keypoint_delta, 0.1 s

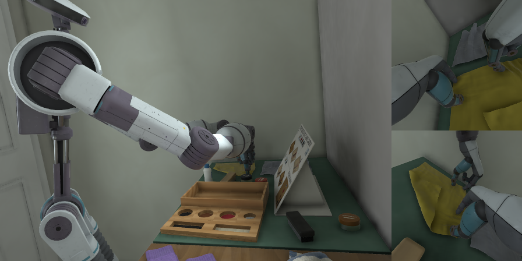R 227 454 1383, 0 100 0, 33 0 95, 24, tips 21 27 153, 22 88 155, 8 54 93. L 246 454 1549, 1 100 0, -100 1 -2, 24, tips 21 -29 153, 22 -92 155, 8 -55 93. Base. Camera 475, -2 15 99, 99 13 0

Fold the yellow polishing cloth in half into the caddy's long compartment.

R501503503505500513496500486t500510500i501488500m500500500 L497503501505500499491500499t500490500i499497499m500500500 B500500500
